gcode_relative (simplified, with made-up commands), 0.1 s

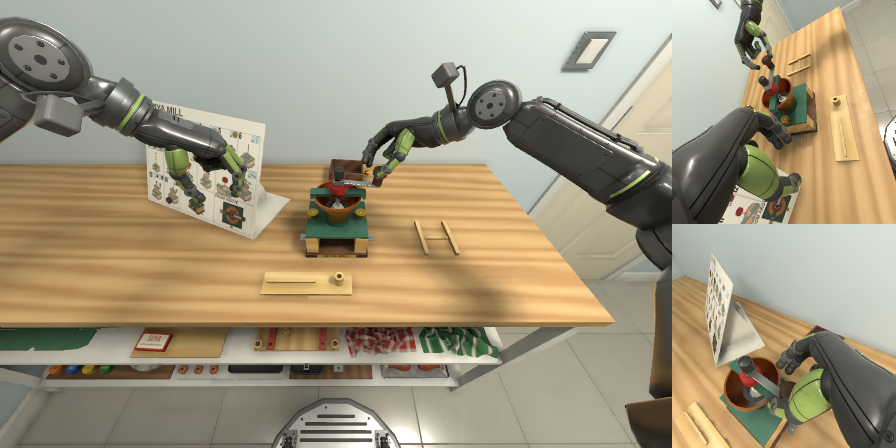R 540 -80 226, -22 60 -77, 94 34 0, 37, tips 15 21 124, 24 73 125, 6 73 126, -10 41 66, -22 39 59. L 429 209 244, -2 1 -100, -42 91 1, 40, tips 15 -19 124, 24 -74 125, 7 -74 125, -10 -40 66, -21 -39 60. Base. Head 0 46. Camera 104 1 498, 70 0 -72, 0 -100 0

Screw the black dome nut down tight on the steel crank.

T2 G91 G1 X0.2 Y-1.0 Z0.0 A0.0 B0.0 C0.0 S40.2
